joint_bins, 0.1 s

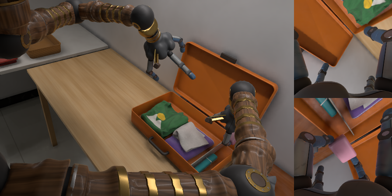R joints 15 77 -90 71 65 -69 29, 873 47 163, 34 13 -93, 80 48 36, 74, tips 0 -47 178, 129 0 171, 0 46 178, -115 0 177. L joints 67 82 -81 133 53 -97 80, 662 341 364, 56 20 -80, -75 -28 -60, 150, tips 0 85 179, 146 0 158, 0 -85 179, -146 0 157. Torso joints 346. Base. Camera 248 -458 850, 30 73 -61, 95 -32 8

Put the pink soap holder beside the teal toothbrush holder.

126 126 127 125 127 130 127 77 128 128 128 128 128 128 128 128 128 128 128 128 132 128 128 130 126 130 126 196 128 128 128 128 128 128 128 128 128 128 128 128 128 128 128 128
